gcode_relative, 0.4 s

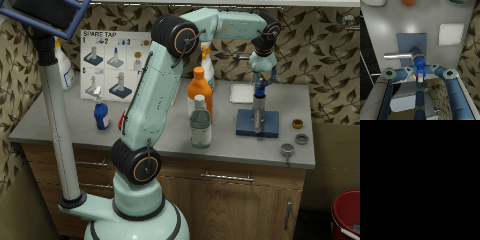R 455 -280 210, 19 3 -98, 91 -38 16, 17, tips 0 -16 145, 15 9 145, -15 8 146. Camera -781 -447 1069, 72 28 -64, 32 -94 -6

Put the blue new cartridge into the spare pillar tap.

G91 G1 X1.5 Y0.0 Z-5.0 A-0.4 B2.0 C-0.6 S3.0
